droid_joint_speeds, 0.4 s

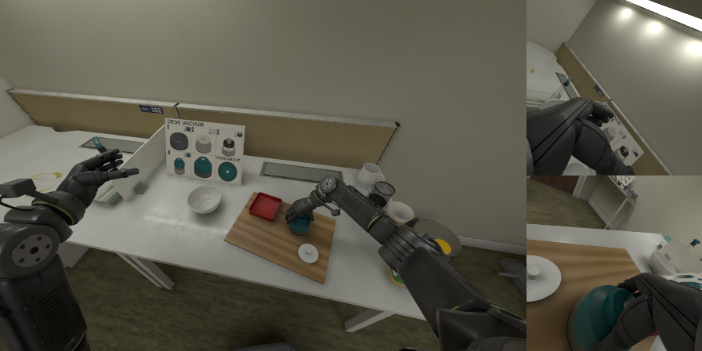R joints 43 30 -47 55 88 -72 -86, 540 -206 56, 0 0 -100, 1 100 0, 81, tips 14 -12 103, 18 91 103, 3 89 105, -11 84 102, -23 81 89. L joints 7 19 22 144 38 -70 86, 476 254 459, 67 -73 -11, -73 -68 4, 81, tips 13 10 103, 18 -89 104, 3 -89 105, -11 -90 102, -24 -88 86. Torso joints 794. Base. Camera 134 -9 719, 72 -8 -69, -11 -99 0

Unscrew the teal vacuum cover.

[-0.53, 0.36, 0.12, 1.04, -0.94, 0.99, 2.38, 0.00, 0.000, -0.022, -0.013, -0.001, 0.028, -0.019, 0.000, 0.025, -0.013, 0.001, 0.027, -0.008, 0.001, 0.023, -0.014, -0.01, 0.00, 0.01, 0.01, 0.01, 0.00, 0.00, 0.00, 0.000, 0.000, 0.000, 0.000, 0.000, 0.000, 0.000, 0.000, 0.000, 0.000, 0.000, 0.000, 0.000, 0.000, 0.000, 0.001, 0.000, 0.000, 0.000]
